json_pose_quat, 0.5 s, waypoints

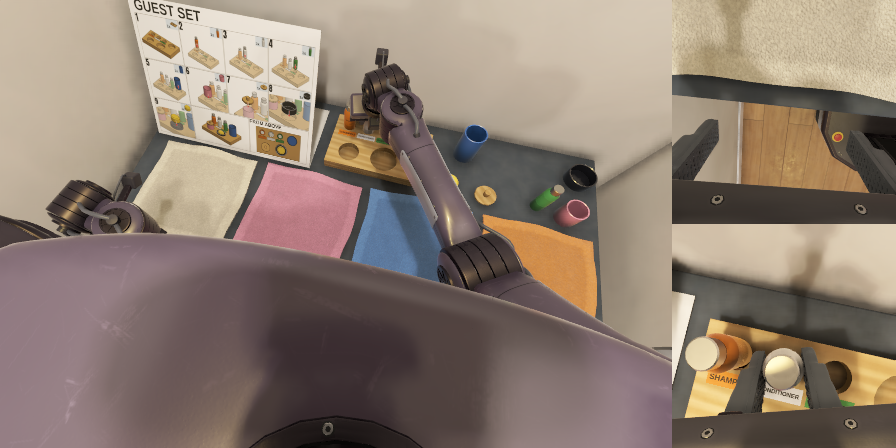R 644 62 863, 41 12 -90, 27 -96 0, 29. L 210 440 842, 0 0 -100, 0 -100 0, 110. Base. Head 14 68. Camera 109 16 1477, 36 9 -93, 24 -97 0
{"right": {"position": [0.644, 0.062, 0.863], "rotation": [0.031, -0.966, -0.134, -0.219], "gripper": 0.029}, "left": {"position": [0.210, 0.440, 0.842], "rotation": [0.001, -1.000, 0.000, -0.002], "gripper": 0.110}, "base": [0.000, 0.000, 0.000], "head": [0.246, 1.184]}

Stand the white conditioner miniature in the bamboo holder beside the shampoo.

{"right": {"rotation": [0.027, -0.966, -0.135, -0.220], "gripper": 0.044}, "left": {"position": [0.210, 0.439, 0.842], "rotation": [-0.001, -1.000, 0.000, 0.001]}}
